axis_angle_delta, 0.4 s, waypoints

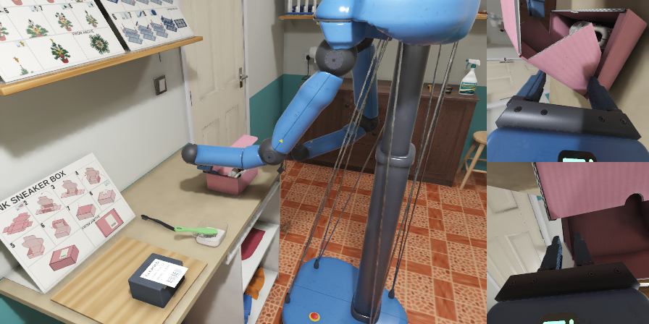R 474 -104 131, 99 -4 -12, 4 100 2, 26. L 574 74 133, 1 -82 -57, 0 57 -82, 78. Base. Camera -97 1209 807, 38 -80 -46, -91 -42 -3

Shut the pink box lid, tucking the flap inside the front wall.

right position: -6.2 0.4 1.7; rotation: -0.07 0.97 0.22 10.8; gripper: 2.3
left position: -0.1 0.0 -0.5; rotation: 0.96 0.20 0.19 0.4; gripper: 7.9
base: 0.0 0.0 0.0
